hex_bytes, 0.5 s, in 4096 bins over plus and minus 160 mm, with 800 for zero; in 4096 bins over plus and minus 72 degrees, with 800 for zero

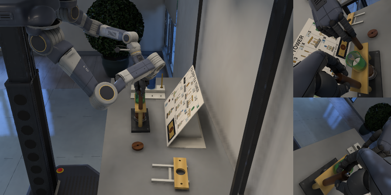R -16 718 1281, 1 100 -1, -45 1 89, 13, tips 15 34 124, 24 62 125, 6 63 125, -10 40 61, -21 40 55. L -26 721 1425, -1 100 1, -59 -1 81, 13, tips 16 -34 124, 24 -61 125, 7 -63 125, -10 -40 61, -21 -40 54. Base. Camera 939, 1 50 87, 100 -2 0

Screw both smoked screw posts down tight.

81280C80180980AE2EFFF80280A7FF8037F27FF8017F380180280A7E37FD80E7E67E47F08017F67F8DFAFFE7FF80F80D8008008008008008008017F57F07FC7F67F3800800800
